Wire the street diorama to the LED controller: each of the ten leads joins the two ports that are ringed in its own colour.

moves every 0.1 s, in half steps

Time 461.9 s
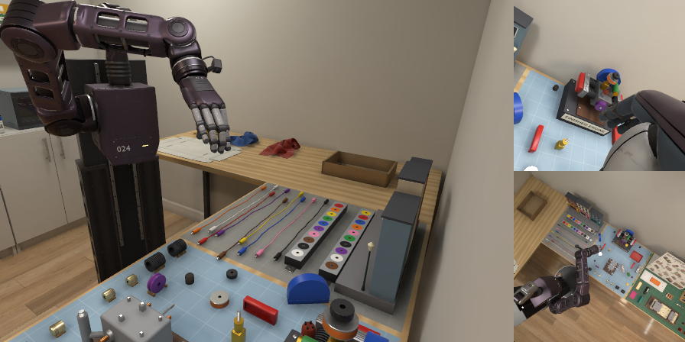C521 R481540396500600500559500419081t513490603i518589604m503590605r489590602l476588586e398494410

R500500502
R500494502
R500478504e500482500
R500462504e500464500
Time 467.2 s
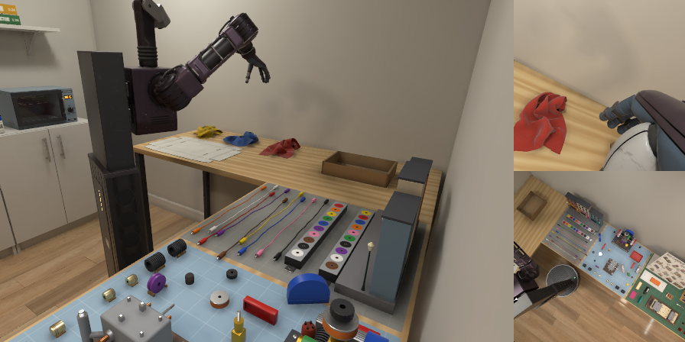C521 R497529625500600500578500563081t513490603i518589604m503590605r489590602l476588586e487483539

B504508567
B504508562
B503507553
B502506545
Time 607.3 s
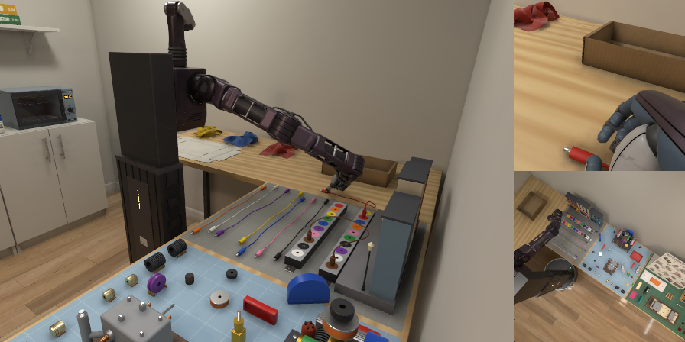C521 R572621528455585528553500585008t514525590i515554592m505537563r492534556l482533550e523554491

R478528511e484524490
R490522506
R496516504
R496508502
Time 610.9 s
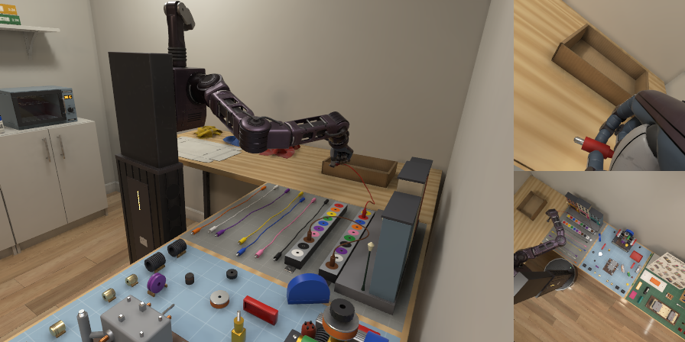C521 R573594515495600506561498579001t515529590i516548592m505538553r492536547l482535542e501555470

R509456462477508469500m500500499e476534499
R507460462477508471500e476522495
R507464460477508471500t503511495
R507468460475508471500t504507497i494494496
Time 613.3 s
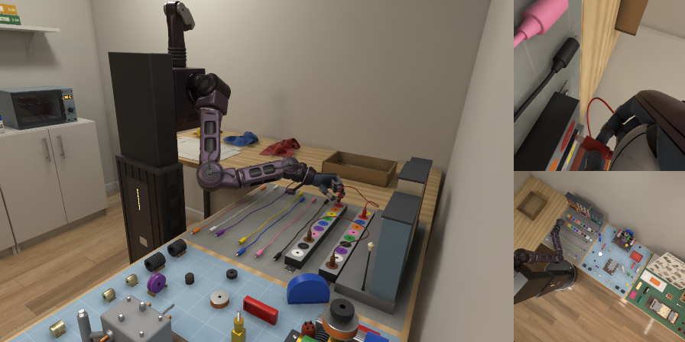C521 R574611487558544431578494562002t516529591i515549592m506538552r492536547l482535542e466595489

hold
hold
hold
R502500502
hold
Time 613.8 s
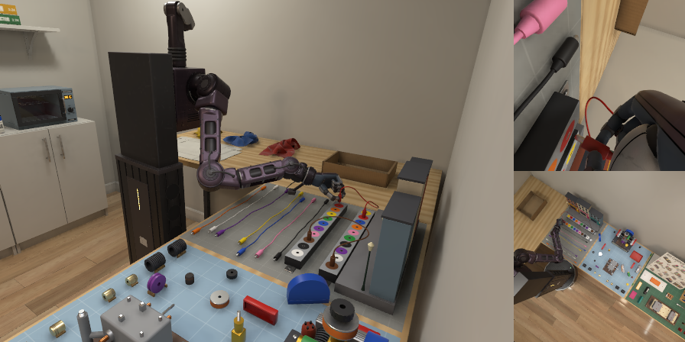C521 R574611487558544431578494562002t516529591i515549592m506538552r492536547l482535542e466595489

hold
hold
R500500502492502510500
R502502502485504518500
R502504502490504514500
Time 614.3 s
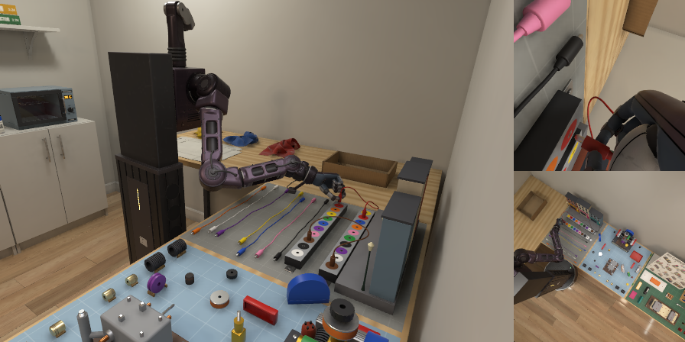C521 R574612487555544429579500561002t516529591i515549592m506538552r492536547l482535542e468594488

R500504504
R498504502
R498504502
R500504502
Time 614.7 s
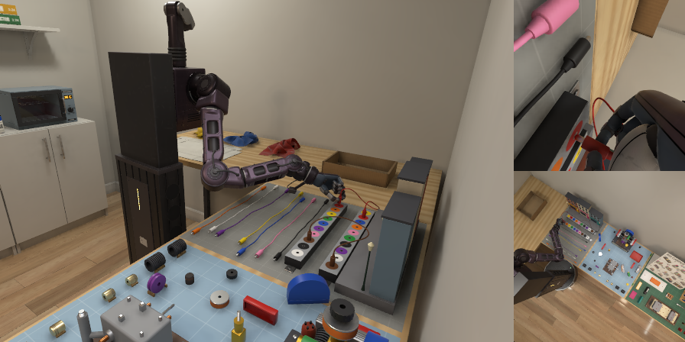C521 R574613487552544427580505560002t516529591i515549592m506538552r492536547l482535542e469594488

R500504502
R500506502
R500506502
Rt501507497i501494497
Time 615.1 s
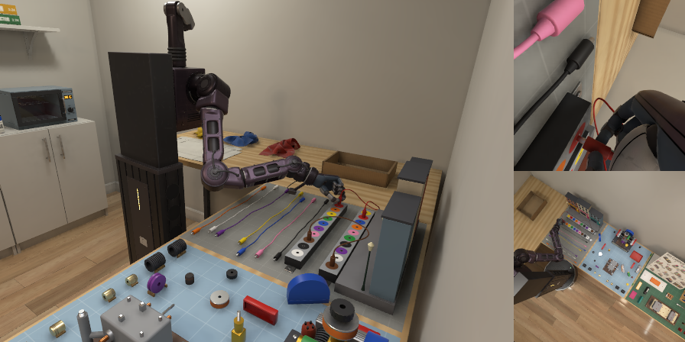C521 R574614487552544427580505560002t515529590i515549592m506538552r492536547l482535542e469595489

Rt501508496i501493496
Rt502509495i502491495
Rt502510495i502490495
Rt502512494i502488493
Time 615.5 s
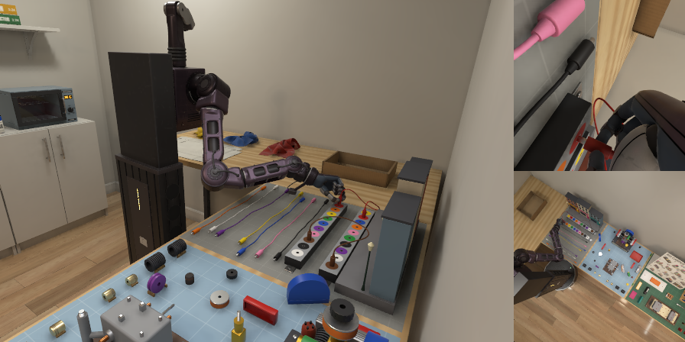C521 R574614487552544427580505560001t514530590i515549591m506538552r492536547l482535542e469595489

R498508502i502488493
R496512502i502487493
R494518502t503512494i500487492
R494520500
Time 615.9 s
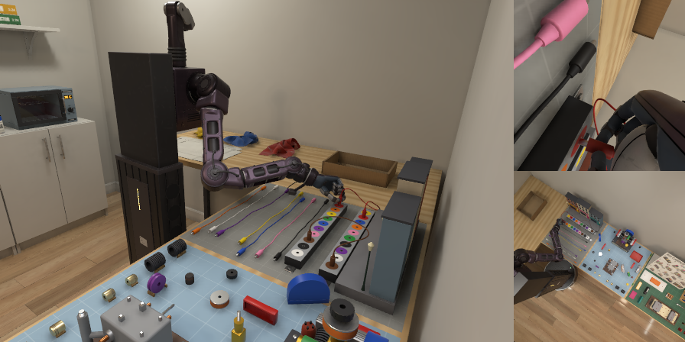C521 R574614487553543427580504560000t512531589i515549591m506538552r492536547l482535542e469595490

R494520498
R492518494
R494516496
R498514498
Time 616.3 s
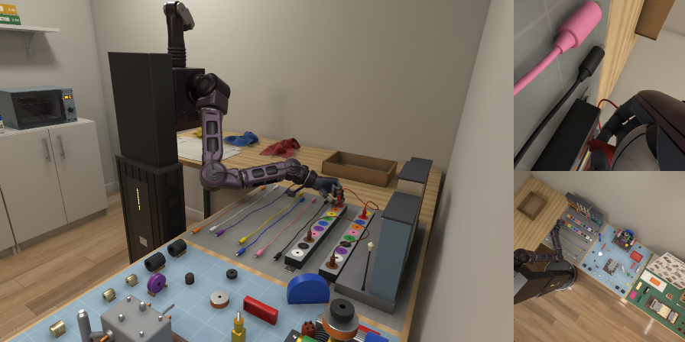C521 R574616487553544427580504560000t513531589i515549591m506538552r492536547l482535542e468596490

hold
hold
hold
R498504498t503510495i503488493m500500501l500500501
R498502498t502504498i501494497m500499504r500500501l501498502
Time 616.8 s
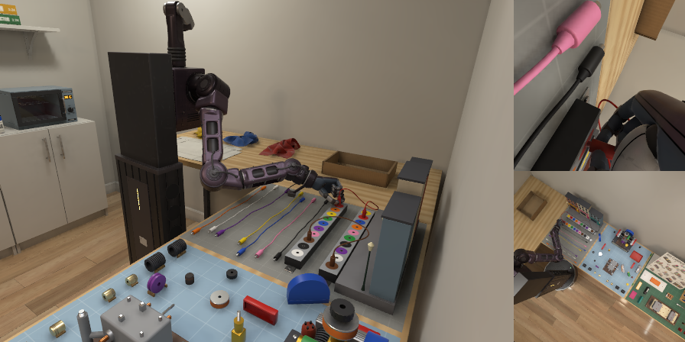C521 R574616487553544427580504560000t513531589i515549591m506538552r492536547l482535543e468596490

R498500498504500504500t501497501i500502500m500499507r500498506l501497504
R498498500510500508500t501495501i500504500m500501507r500498507l501498506
R498496500518500515500t501494501i499504500m500501504
R500490502525502519500i500503500m500501504r500500504
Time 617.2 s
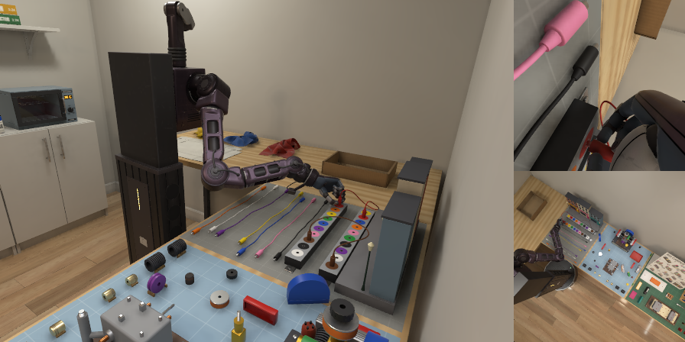C521 R574616487551550430579505561005t514527590i515552591m506537559r492534553l482532548e470593486

R498488504531502521500t500498500i500501500m500500502r500500502
R498488504531500521500l500500501
R500488504531500521500t500501500m500499501
R500490504531500523500
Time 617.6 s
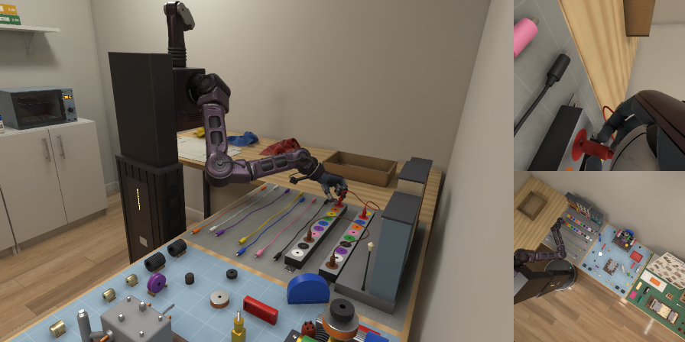C521 R573615488541571443579503561009t515524590i515554591m506537562r492534555l482533550e475585479

R500490502531500523500
R500490502531500521500
R500490502531500521500
R500492502531500523500
